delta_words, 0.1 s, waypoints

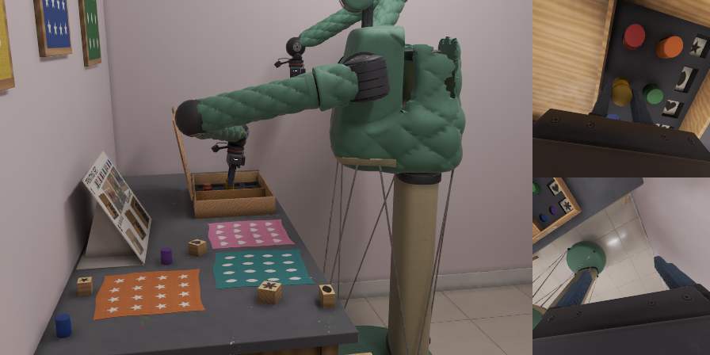R 132 242 2514, 0 100 0, 9 0 100, 110. L -154 563 2165, -18 98 -3, -16 0 99, 32. Base. Camera 635, 0 24 97, 100 1 0

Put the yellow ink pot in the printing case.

R right 0 tipaway 0 L left 1 down 5 close 10 B500500500
